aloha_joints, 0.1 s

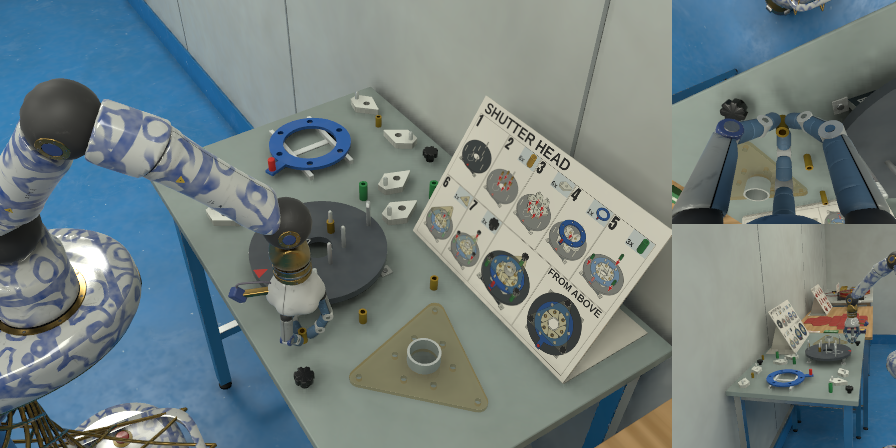R joints 56 35 27 107 -22 43 -57, 431 -262 50, 1 0 -100, 76 65 0, 9, tips 0 -13 146, 9 5 146, -12 7 146. Torso joints 534. Base. Camera 178 -960 994, 31 66 -69, 89 -46 -4
[0.985, 0.608, 0.474, 1.860, -0.389, 0.753, -1.003, 0.06, 0.000, -0.013, 0.146, 0.009, 0.005, 0.146, -0.012, 0.007, 0.146, 0.534, 0.000, 0.000, 0.000]

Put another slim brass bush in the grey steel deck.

[1.007, 0.528, 0.543, 1.816, -0.344, 0.881, -0.992, 0.00, 0.000, -0.006, 0.142, -0.001, -0.001, 0.140, -0.002, 0.001, 0.140, 0.534, 0.000, 0.000, 0.000]
